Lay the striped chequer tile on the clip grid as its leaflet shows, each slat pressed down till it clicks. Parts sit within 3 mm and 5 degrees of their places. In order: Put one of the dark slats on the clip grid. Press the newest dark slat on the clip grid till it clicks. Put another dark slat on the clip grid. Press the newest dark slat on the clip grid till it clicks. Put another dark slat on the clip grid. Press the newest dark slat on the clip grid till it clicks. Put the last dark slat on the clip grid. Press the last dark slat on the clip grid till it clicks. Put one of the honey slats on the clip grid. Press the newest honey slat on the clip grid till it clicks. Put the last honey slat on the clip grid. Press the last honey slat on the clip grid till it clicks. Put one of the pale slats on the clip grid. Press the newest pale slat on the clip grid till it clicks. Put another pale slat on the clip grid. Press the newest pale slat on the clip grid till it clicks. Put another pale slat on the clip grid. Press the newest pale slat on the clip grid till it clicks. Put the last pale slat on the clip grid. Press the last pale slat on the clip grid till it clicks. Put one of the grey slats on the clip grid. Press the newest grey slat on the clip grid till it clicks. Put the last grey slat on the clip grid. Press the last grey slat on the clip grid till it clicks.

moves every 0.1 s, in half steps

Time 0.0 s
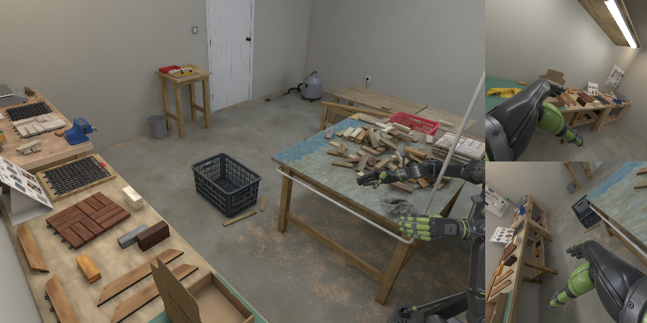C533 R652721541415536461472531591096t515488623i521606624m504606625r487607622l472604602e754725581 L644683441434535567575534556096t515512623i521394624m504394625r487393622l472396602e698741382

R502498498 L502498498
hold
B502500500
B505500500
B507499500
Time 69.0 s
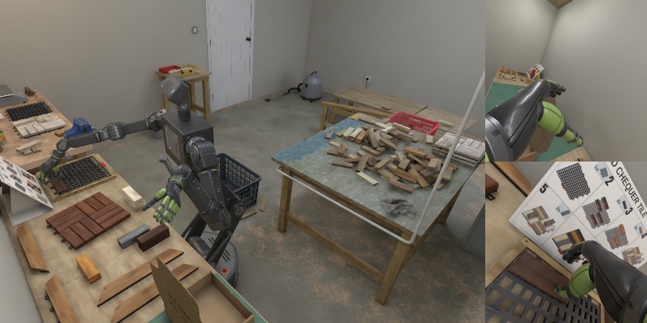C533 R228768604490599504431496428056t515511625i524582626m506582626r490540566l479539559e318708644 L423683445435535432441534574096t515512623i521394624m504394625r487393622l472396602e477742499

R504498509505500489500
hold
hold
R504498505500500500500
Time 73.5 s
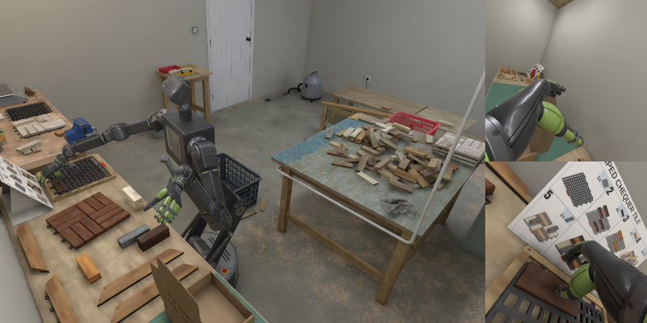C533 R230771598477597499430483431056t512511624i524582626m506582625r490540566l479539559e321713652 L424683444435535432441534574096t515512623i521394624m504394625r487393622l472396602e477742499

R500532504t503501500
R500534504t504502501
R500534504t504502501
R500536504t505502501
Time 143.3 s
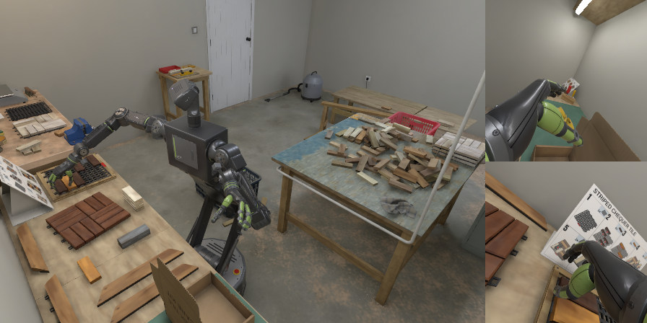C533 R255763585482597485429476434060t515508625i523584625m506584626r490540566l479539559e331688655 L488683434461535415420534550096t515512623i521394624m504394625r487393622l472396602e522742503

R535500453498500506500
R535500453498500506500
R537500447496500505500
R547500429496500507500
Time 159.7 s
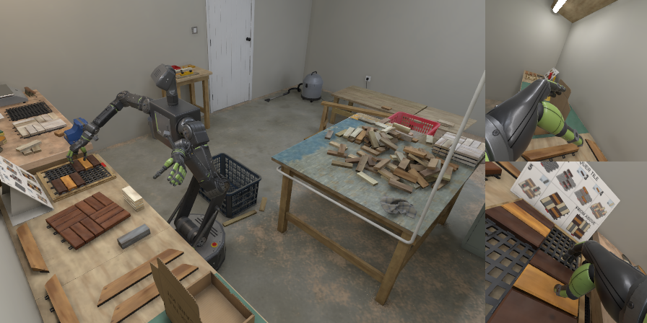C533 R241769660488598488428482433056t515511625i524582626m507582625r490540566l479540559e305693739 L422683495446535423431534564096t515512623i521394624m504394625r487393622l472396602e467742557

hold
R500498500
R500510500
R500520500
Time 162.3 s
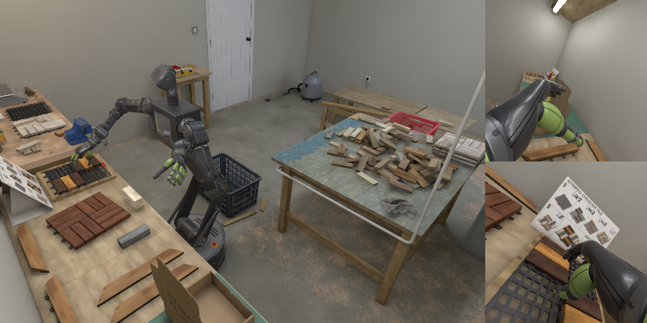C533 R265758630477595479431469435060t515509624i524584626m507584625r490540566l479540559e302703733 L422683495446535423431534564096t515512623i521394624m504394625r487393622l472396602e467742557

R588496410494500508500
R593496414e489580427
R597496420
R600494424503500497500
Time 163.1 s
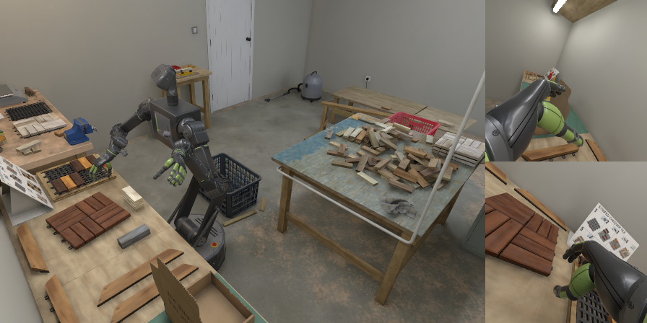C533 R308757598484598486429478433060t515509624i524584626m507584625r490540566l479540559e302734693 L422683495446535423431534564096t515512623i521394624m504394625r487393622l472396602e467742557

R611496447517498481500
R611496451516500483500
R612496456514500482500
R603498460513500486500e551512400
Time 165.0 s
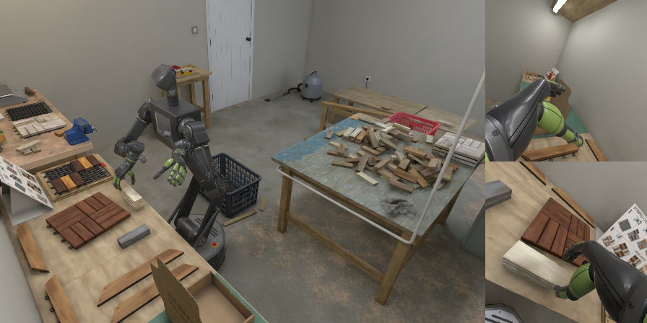C533 R344759583500600500428500431060t515509624i524584626m507584625r490540566l479540559e319743656 L422683495446535423431534564096t515512623i521394624m504394625r487393622l472396602e467742557

R527512479t500501500m500499500
R535518470t500506500i500498500m500497500r500500499
R535522470498500499500t500504500i500496500m500496500r501500500
R527522479t501511499i499495499m499495499r500500499l500500499
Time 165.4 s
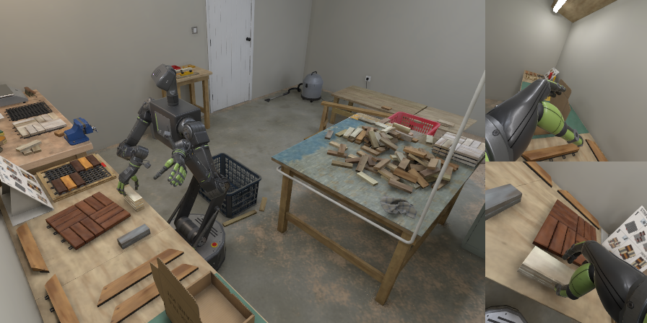C533 R352764577500600500428500431053t515513624i524581626m507581625r490540566l479540559e324744650 L422683495446535423431534564096t515512623i521394624m504394625r487393622l472396602e467742557

R516520489t500501500i500498500m500499500r500500501l500499500
R505512498t500498500
hold
R499498502
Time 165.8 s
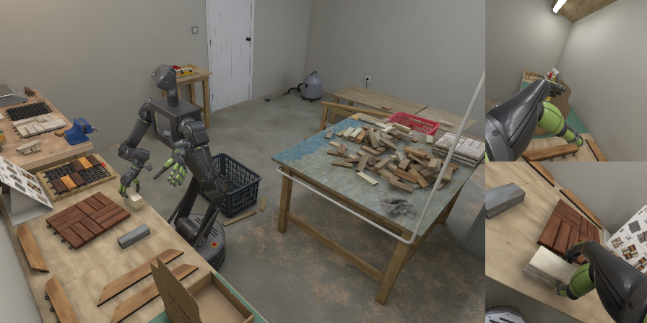C533 R353766576500600500428500431052t515514624i524580626m507580625r490540566l479539559e326745650 L422683495446535423431534564096t515512623i521394624m504394625r487393622l472396602e467742557

Rt500505500i500495500m500495500
Rt500505500
Rt500505500i500495500m500495500
Rt499500500i500499500m500499500
Rt501517497i499492498m499492497r500500498l500501499
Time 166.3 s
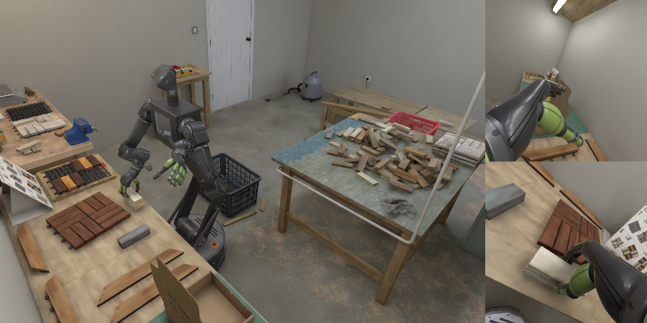C533 R353766575500600500428500431045t515516624i524576626m507576626r490540567l479539559e326745650 L422683495446535423431534564096t515512623i521394624m504394625r487393622l472396602e467742557

Rt503533491i498484497m499484495r500500497l501500497
Rt504542485i498479495m499480493r500500497l501501497
Rt504539486i498480495r500500497
Rt504538487r500500497l501500498
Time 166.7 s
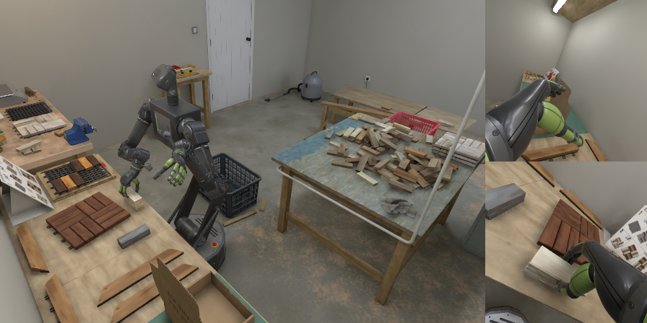C533 R353766575500600500428500431041t515519624i523575625m506575625r490540562l479540556e326745650 L422683495446535423431534564096t515512623i521394624m504394625r487393622l472396602e467742557

Rt503534490i499481496m500482495r500500497l500500498
Rt502529492i499484497m500485496r500500497l500500498
R498494504t501523495i499488498m500488497r500500497l500500498
R494478504t501517497i499491499m500491498r500501497l500501498
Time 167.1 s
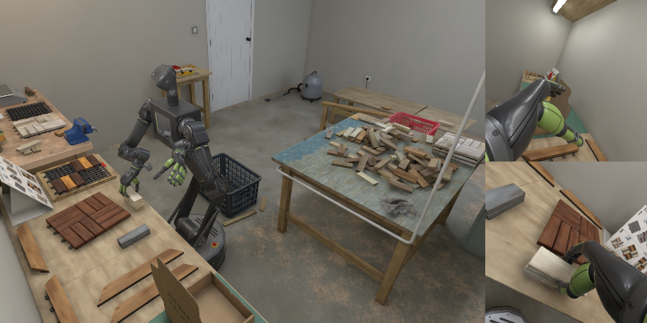C533 R353765576500600500428500431041t515518624i524575625m507575625r490540559l479540553e326745650 L422683495446535423431534564096t515512623i521394624m504394625r487393622l472396602e467742557

R482460507t501514497i499493498m500493498l500501498
R446462518494508504500t501513498i499494499e466484511
R411476528490520509500t501514498i499493499r500501499l500501499e452488538
R386488535484530511500t501521496i499490499m499490498e452494558
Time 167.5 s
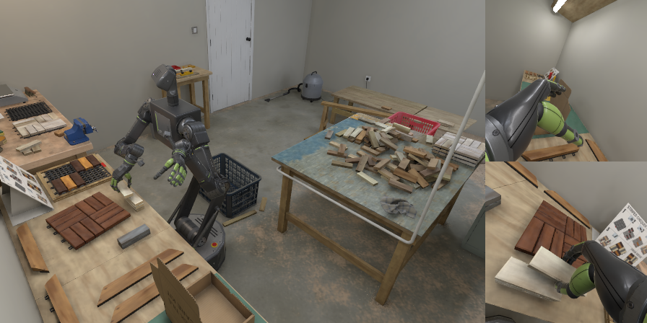C533 R339759579496600495421494438042t515518624i524575625m507575625r490541557l478541552e319742654 L422683495446535423431534564096t515512623i521394624m504394625r487393622l472396602e467742557

R381496537479536513500t502526494i499488498m499488497r499501499e458498569
R379502540477540512500r499501499e466500572
R380502543475544511500t502524495m500489497r500501499e474502569
R380502543476548509500t501522495i499489498r500501499e481502564
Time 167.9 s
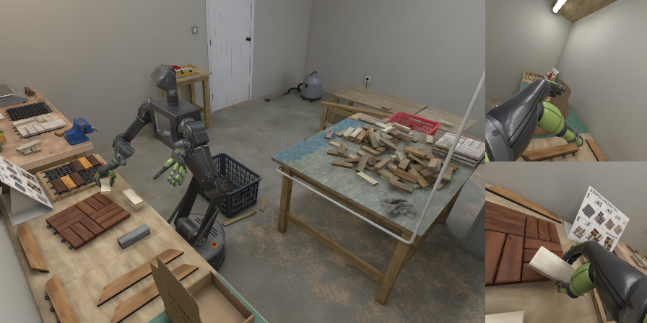C533 R312760587484597481408479468041t515518625i524575626m506575625r490542556l478542551e312742669 L422683495446535423431534564096t515512623i521394624m504394625r487393622l472396602e467742557

R381502546476550505500t501521495m500490497e486500555
R380502549478550499500t501520495i499490498e488498547
R381502552484550493500t501520496r500501500e490498537
R382500555488552488500e490492522
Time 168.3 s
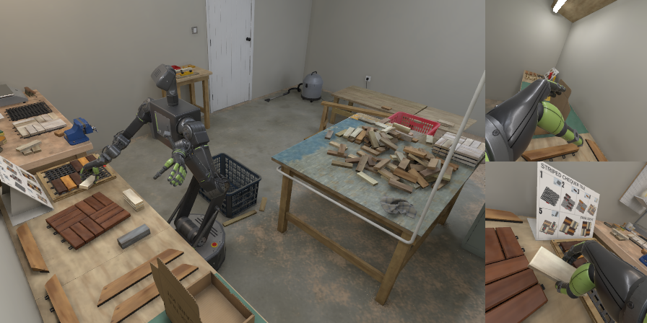C533 R285761597479594475402480507042t515518624i524574626m507575625r490543556l478542551e309742680 L422683495446535423431534564096t515512623i521394624m504394625r487393622l472396602e467742557

R385500556492552483500t502521495e487488510
R385500561498552479500e483482499
R386500563505550478500e479476488
R386498565510548478500e474468480
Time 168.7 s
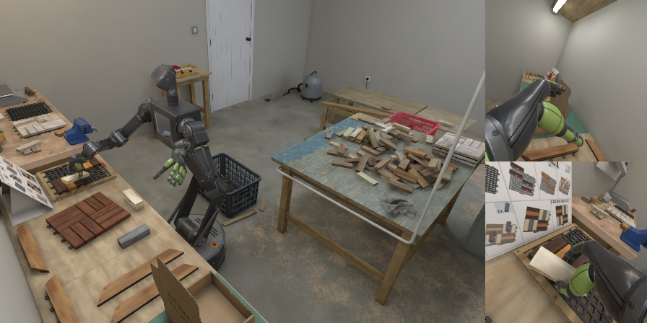C533 R260762610485597483410494544041t515518624i524575625m507575625r490543556l478542551e305738680 L422683495446535423431534564096t515512623i521394624m504394625r487393622l472396602e467742557

R389500567512546479500e472462474
R390498569513542480500
R394500571514536482500
R405510565513528486500
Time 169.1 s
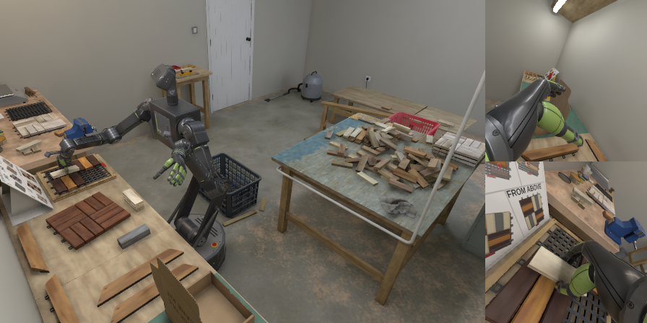C533 R237763625497600496427501568041t515518624i524575625m507575625r490543556l478542551e299729674 L422683495446535423431534564096t515512623i521394624m504394625r487393622l472396602e467742557

R423518555510522491500
R454526534506512496500
R480528515
R496518505
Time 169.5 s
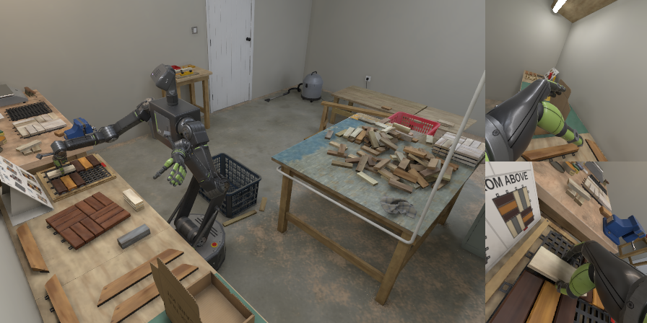C533 R228769631501600499433501574041t515518624i524575625m507575625r490543556l478542551e297724670 L422683495446535423431534564096t515512623i521394624m504394625r487393622l472396602e467742557

hold
hold
hold
R502502501502498501500
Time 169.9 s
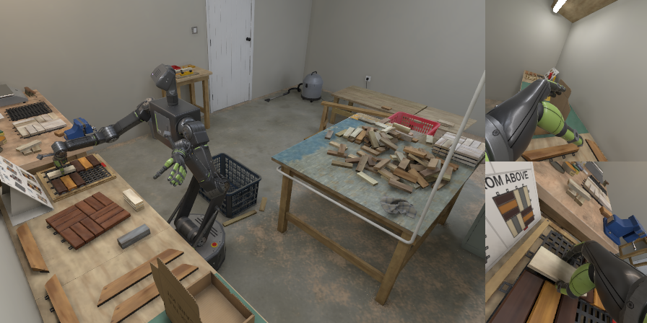C533 R228769631500600499432501574041t515518624i524575625m507575625r490543556l478542551e297725670 L422683495446535423431534564096t515512623i521394624m504394625r487393622l472396602e467742557

R502506501
R502510501
R502512501t501517497i499492499m499492498
R502508501t500506499i500497499m500497499
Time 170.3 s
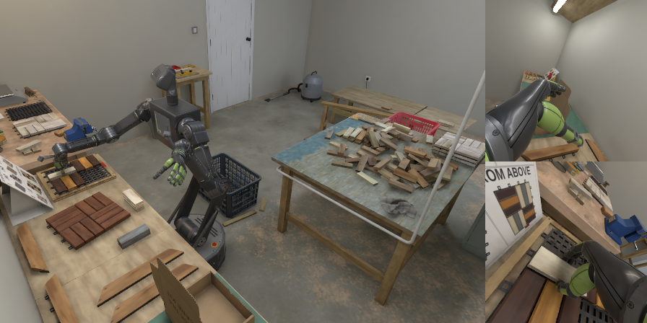C533 R228772631500600500432500573042t515518624i524575626m506575625r490543556l478542551e298726670 L422683495446535423431534564096t515512623i521394624m504394625r487393622l472396602e467742557

Rt500499500i500501500m500501500
Rt500497500i500503500m500503500
Rt500495500i500505500m500505500
Rt500494500i500506500m500506500r500498503l500499501
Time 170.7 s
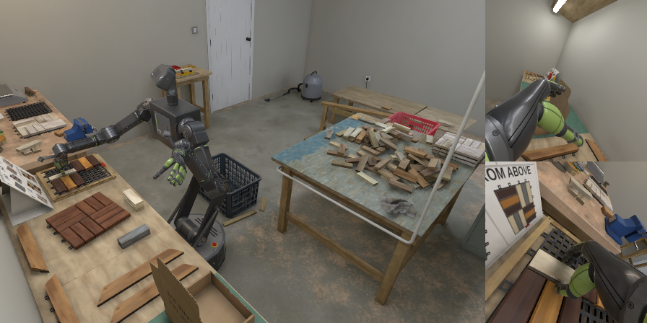C533 R228772631500600500432500573051t515513624i524579625m506580625r490543556l478542551e298726670 L422683495446535423431534564096t515512623i521394624m504394625r487393622l472396602e467742557

Rt500497500i500504500m500504500r500499503l501498506
Rr500498506
Rr500499504l500499502
R501488503l500500502
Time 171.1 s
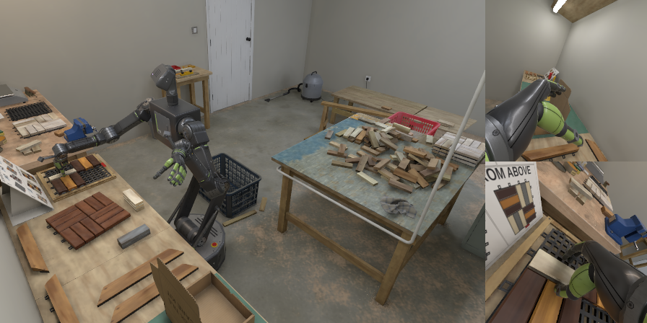C533 R228772631500600500432500573056t515511624i524582626m506582625r490541562l478539556e298726670 L422683495446535423431534564096t515512623i521394624m504394625r487393622l472396602e467742557

R498478504501500503500r500500502
R491478511509498509500r500500502
R484486521517498516500r500500502l500500502
R481494529517500516500r500500502
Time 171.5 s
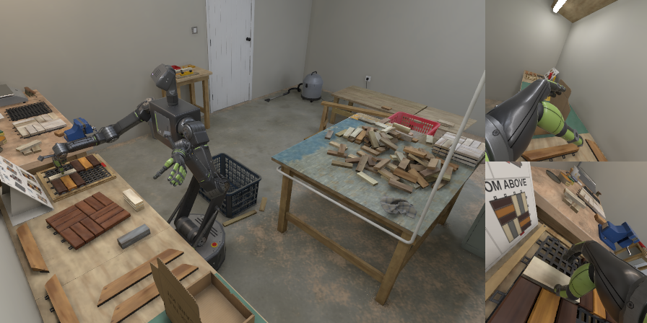C533 R226769634492599508432488572056t515511624i524582626m506582625r490541564l478539559e297725670 L422683495446535423431534564096t515512623i521394624m504394625r487393622l472396602e467742557

R482498527514502513500
R487498518508500508500
Rl501500500
hold
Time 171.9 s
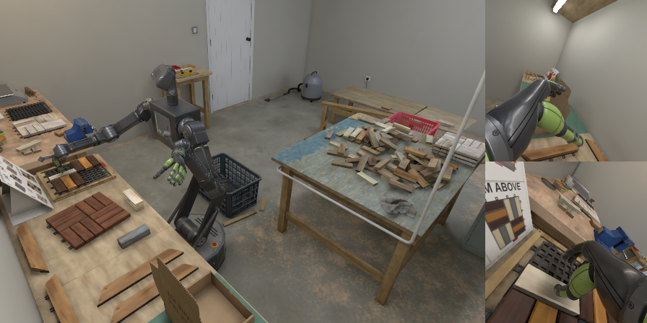C533 R223769637488598513432482571056t515511624i524582626m506582625r490541566l479539559e297725671 L422683495446535423431534564096t515512623i521394624m504394625r487393622l472396602e467742557

hold
hold
hold
R502498501
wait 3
R500494485
R497490468
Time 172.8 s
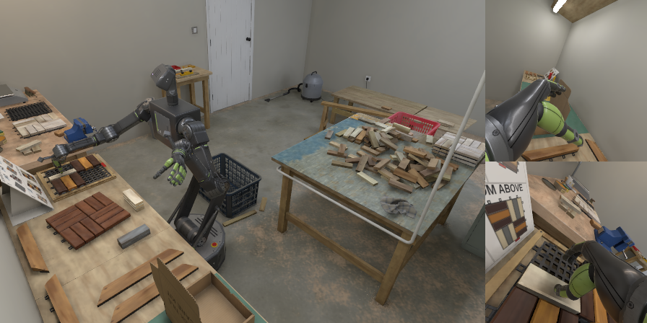C533 R223768635488598513432482571056t515511624i524582626m506582625r490541566l479539559e297725670 L422683495446535423431534564096t515512623i521394624m504394625r487393622l472396602e467742557

R495492452
R496498446
R498510455
R497516472
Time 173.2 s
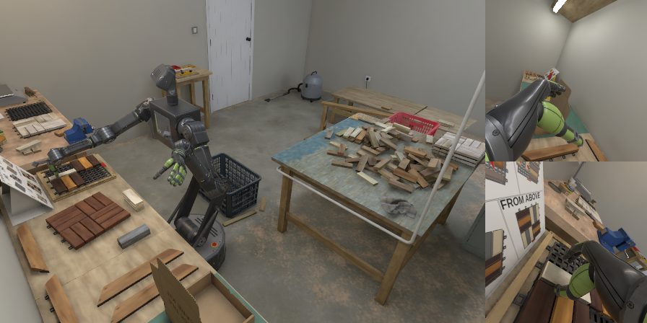C533 R222769624488598513432482571056t515511624i524582626m506582625r490541566l479539559e299719656 L422683495446535423431534564096t515512623i521394624m504394625r487393622l472396602e467742557

R494512493
R493504506498500499500
R492500512
R494498513
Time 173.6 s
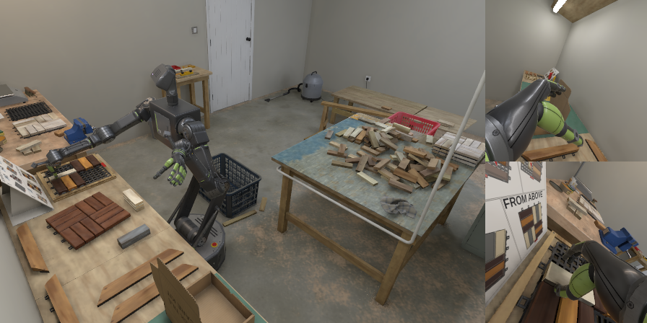C533 R220771625488598513432483572056t515511624i524582626m506582625r490541566l479539559e299717653 L422683495446535423431534564096t515512623i521394624m504394625r487393622l472396602e467742557

R495498511
R495498511
R495498511
R495496511
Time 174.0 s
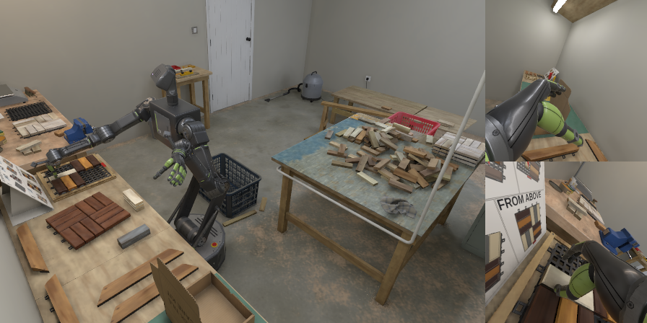C533 R219771626488598513432483571056t515511624i524582626m506582625r490541566l479539559e299716654 L422683495446535423431534564096t515512623i521394624m504394625r487393622l472396602e467742557

R501486513
R506476520
R516484533
R522494545e491532568
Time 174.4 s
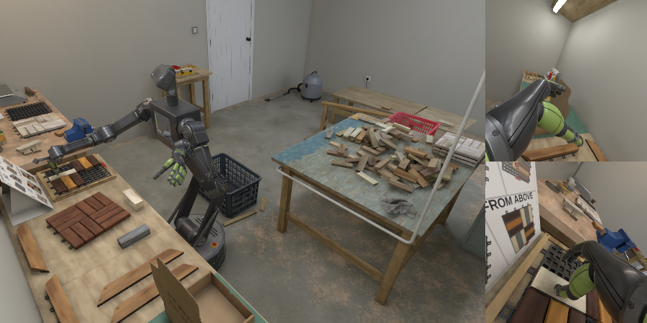C533 R221768631488598513432483571056t515511624i524582626m506582625r490541566l479539559e297720661 L422683495446535423431534564096t515512623i521394624m504394625r487393622l472396602e467742557

R520502544
R516504533
R510504517
hold
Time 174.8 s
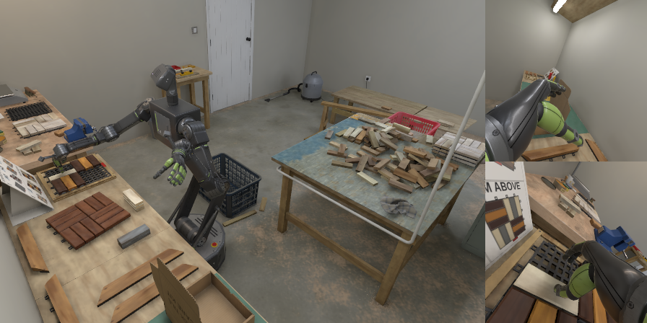C533 R223769637488599512432483572056t515511624i524582626m506582625r490541566l479539559e297725672 L422683495446535423431534564096t515512623i521394624m504394625r487393622l472396602e467742557

hold
hold
R501498503
R499510502
R497522501
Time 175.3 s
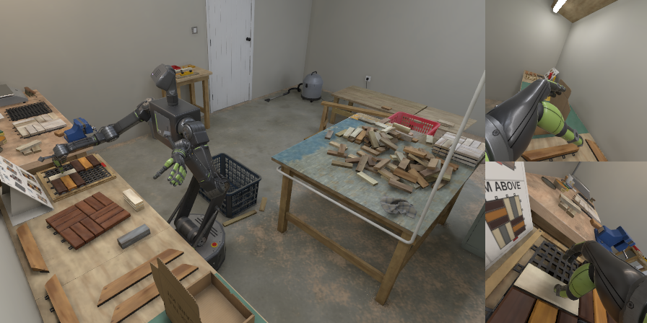C533 R223770637488599512432483572056t515511624i524582626m506582625r490541566l479539559e297725671 L422683495446535423431534564096t515512623i521394624m504394625r487393622l472396602e467742557

R499522502 L501498503
R501520503
R500526504
R499528506t502499501
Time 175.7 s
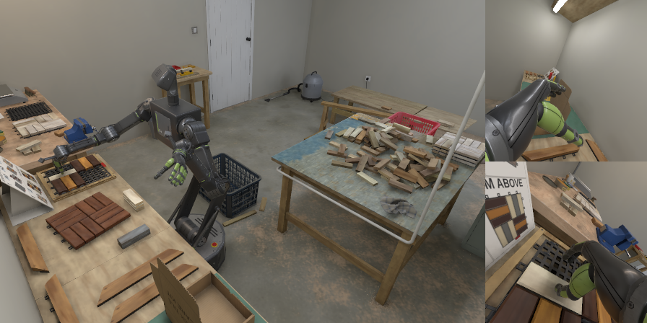C533 R223771636488599511432483572054t514513624i524582626m506582625r490541566l479539559e297725670 L423683495446535423431534564096t515512623i521394624m504394625r487393622l472396602e467742557

R499530506
R499534506t503498501
hold
R501536507t504497501
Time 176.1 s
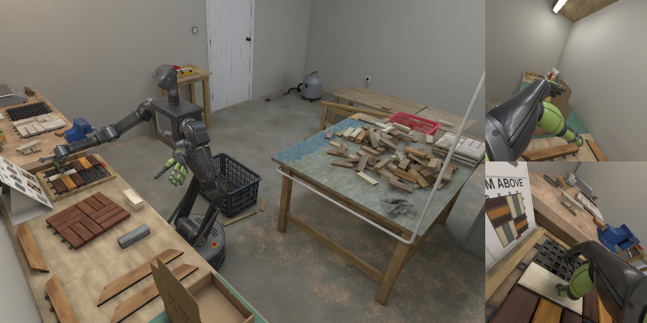C533 R223771636488599510432485572053t513514624i524582626m506582625r490541566l479539559e297725670 L423683495446535423431534564096t515512623i521394624m504394625r487393622l472396602e467742557

Rt505497502
Rt505496502
hold
Rt506495501
R501530507t506492501i500502500m500502500
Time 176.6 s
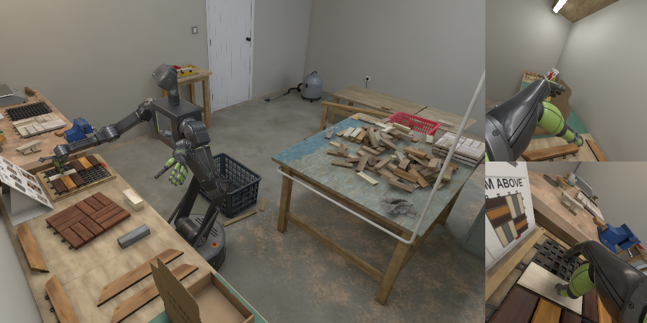C533 R223771636489599509432485572054t514513625i524582626m506582625r490541566l479539559e297725670 L423683495446535423431534564096t515512623i521394624m504394625r487393622l472396602e467741557

R506496501504502502500t506491500
R519458491499498502500t506491500i500502500
R550442476496488505500t501494500
R589452467492478508500t497502500
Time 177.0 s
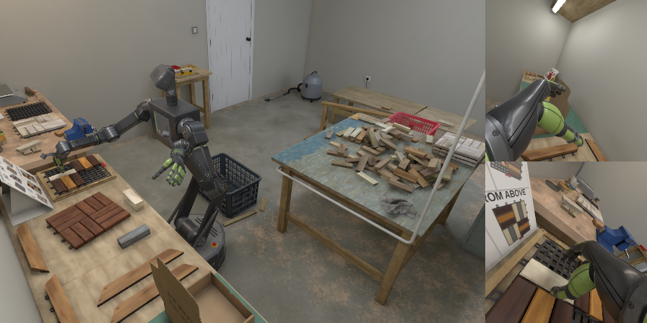C533 R230764633487599506428486568064t519505625i524584626m506584625r490541566l479539559e297727675 L421683495446535423431534564096t515512623i521394624m504394625r487393622l472396602e467742557

R616474462487468510500t496504500
R624488457484460511500t497504499e525542562
R626496453484452511500e526534560
R624500452485446509500e526530555
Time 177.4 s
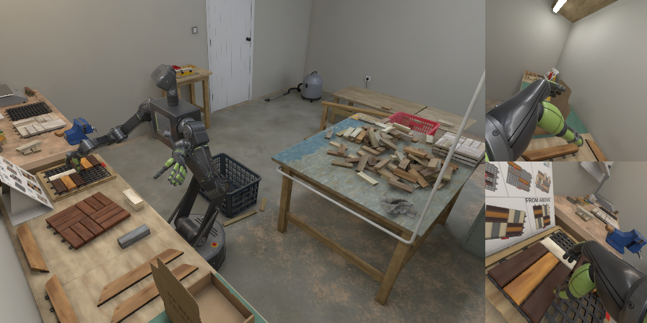C533 R256761622479597489411486544060t516509624i524584626m506584625r490541566l479539559e303736688 L422683495446535423431534564096t515512623i521394624m504394625r487393622l472396602e467742557

R624502452486442507500e526524551
R624502452488440508500e523518543
R624498452491438505500e517512531
R625500450495436502500e511508520
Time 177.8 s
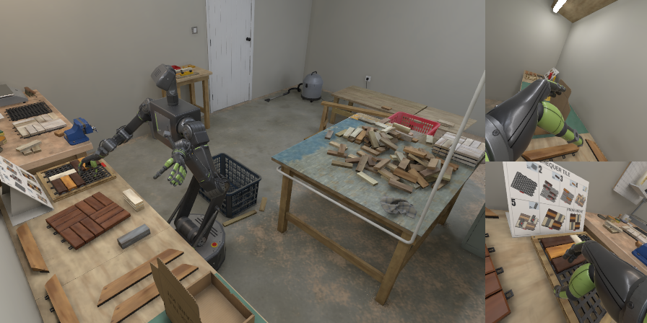C533 R282761611483595473401483503060t515509624i524584626m506584625r490541566l479539559e307740697 L422683495446535423431534564096t515512623i521394624m504394625r487393622l472396602e467742557

R621500449499436497500e506506505
R621500449502438495500e504506491
R621498449504440491500e502506475
R619498448504444486500e504508462
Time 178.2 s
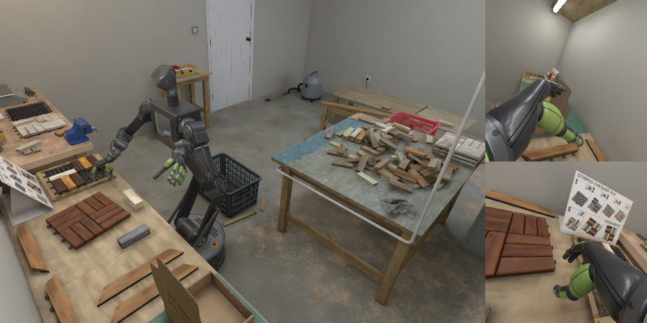C533 R309761600500596471409488460060t515509624i524584626m506584625r490541566l479539559e309742695 L422683495446535423431534564096t515512623i521394624m504394625r487393622l472396602e467742557

R619498448505450485500e508512449
R619498448505454485500e514514438
R611502453504462486500e519516436
R597506458503472488500e523518443
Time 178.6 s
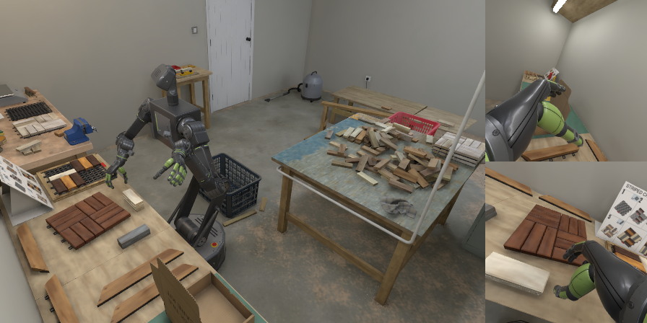C533 R334762589518596477425498434060t515509624i524584626m506584625r490541566l479539559e311745683 L422683495446535423431534564096t515512623i521394624m504394625r487393622l472396602e467742557

R570510470501484492500e523516458
R542512484
R519510496
hold
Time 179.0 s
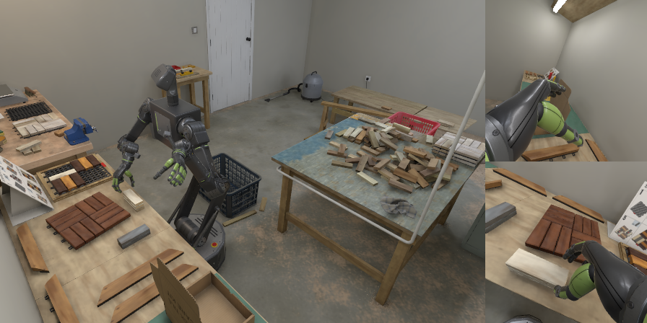C533 R343764585521595479428500430060t515509624i524584626m506584625r490541566l479539559e316748676 L422683495446535423431534564096t515512623i521394624m504394625r487393622l472396602e467742557

hold
hold
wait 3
R498498504
hold
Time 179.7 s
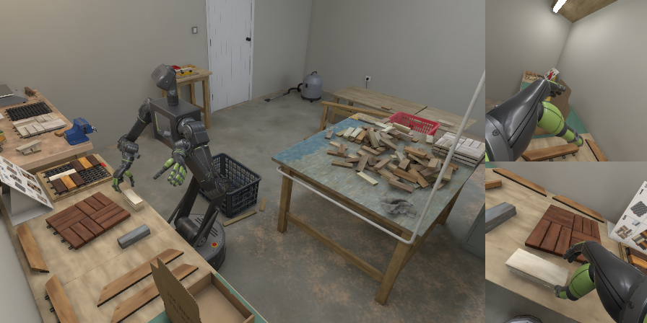C533 R342764585521595478428500430060t515509624i524584626m506584625r490541566l479539559e316748676 L422683495446535423431534564096t515512623i521394624m504394625r487393622l472396602e467742557

hold
hold
R516506489
R530514476t500501500m500499500
R541518466498500499500t500506500i500498500m500497500
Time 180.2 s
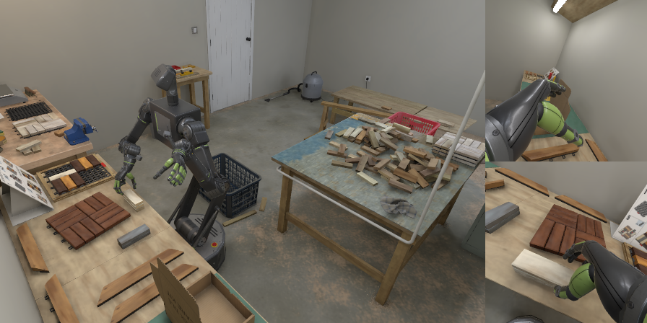C533 R346766581521595478428500430059t515510624i524584626m506584625r490541566l479539559e318749673 L422683495446535423431534564096t515512623i521394624m504394625r487393622l472396602e467742557

R542520464t500504500i500496500m500496500
R532522473t500510500i500495500m500495499l500500499
R517520486t499500500i500498500m500499500l500499500
R508512497
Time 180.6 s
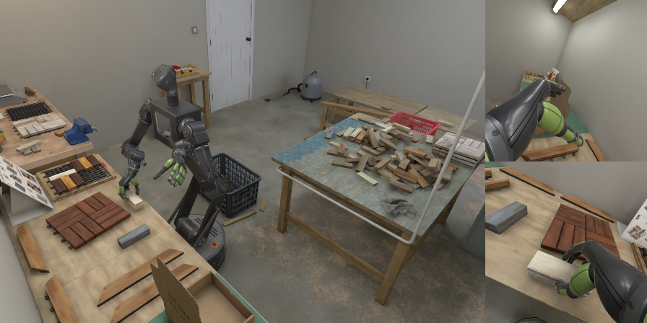C533 R352771576522595478428500430049t515516624i524580626m506580625r490541566l479539559e324751668 L422683495446535423431534564096t515512623i521394624m504394625r487393622l472396602e467742557

R502504501l500500501
hold
Rt500505500i500495500m500495500
hold
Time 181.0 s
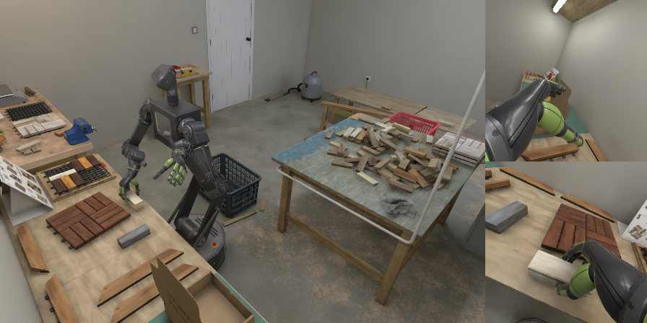C533 R352771576522595478428500430047t515516624i524578626m506578625r490541566l479539560e324752668 L422683495446535423431534564096t515512623i521394624m504394625r487393622l472396602e467742557

Rt500505500i500495500m500495500
Rt500501500i500499500m500499500
Rt501517497i499492498m500492497r500500499l500500498
Rt503533491i498484497m499484495r500500497l501500497
Rt504542485i498479495m499480493
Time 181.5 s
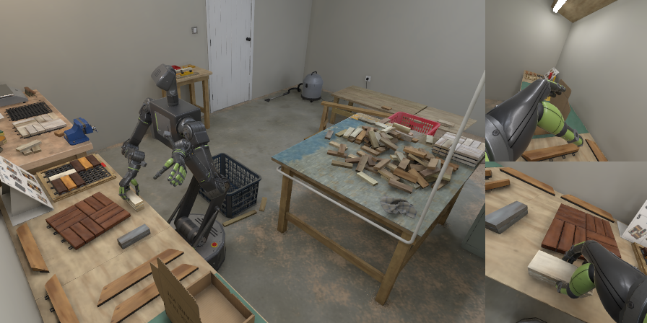C533 R353772576522595478428500430041t515519624i523575625m506575625r490541564l479539558e324752668 L422683495446535423431534564096t515512623i521394624m504394625r487393622l472396602e467742557

Rt504539486i498480495r500500497l501501497
Rt504537487r500500497
Rt503533490i499482496m500483495l500500498
Rt503529492i499484497m500485496r500500497l500500498
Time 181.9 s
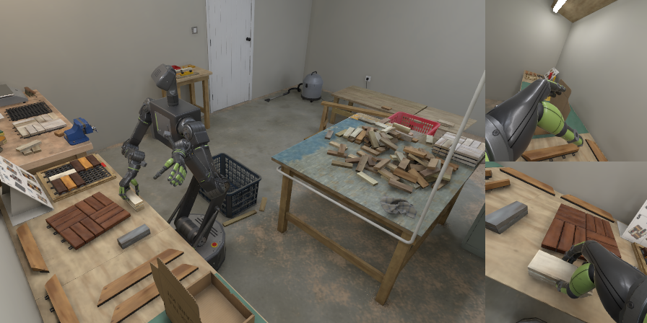C533 R352771576522595478428500430041t515519624i523575625m506575625r490541561l479540555e324752668 L422683495446535423431534564096t515512623i521394624m504394625r487393622l472396602e467742557

R498494504t502522495i499488498m500488497l500500498
R491476505t501518497i499490499m499491498r500501497l500501498e487490494
R476458509500502500500t501515497i499492498m499492498l500501498e477484492
R441460520500510500500t501514498i499493499m500493499e468482512
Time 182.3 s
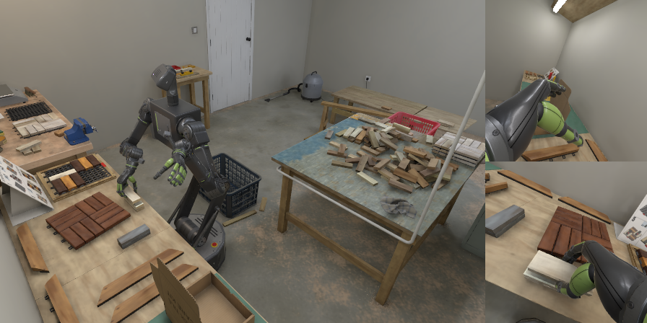C533 R349766577521595477427500431042t515518624i523575625m506575625r490541557l479541552e321750668 L422683495446535423431534564096t515512623i521394624m504394625r487393622l472396602e467742557

R406474530500518500500t501513498r499501499l500501499e461482538
R380486539500526500500t501519496i499490498m500491497l500501499e461482553
R374494542498532499500t502522495i499489498m499490497r499501499e466484557
R373496544497536501500r500501499e472484553
